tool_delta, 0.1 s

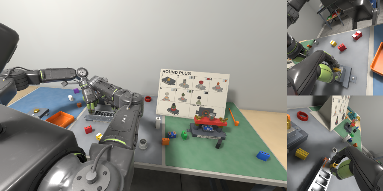R -137 516 639, 0 100 0, 100 0 -7, 10, tips 15 32 124, 24 56 126, 6 58 126, -10 43 56, -22 42 51. L -311 518 660, 0 100 0, -59 0 81, 10, tips 19 -32 125, 24 -58 125, 7 -57 124, -10 -43 56, -22 -42 50. Base. Camera 1463, 1 52 85, 100 -2 0

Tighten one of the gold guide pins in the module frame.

R499500500500500499512t500494499i501511500m500508499r500499501l500499501 L498498500500500500509t499505499i500493500m500494500r500501501l501501501 B500500500
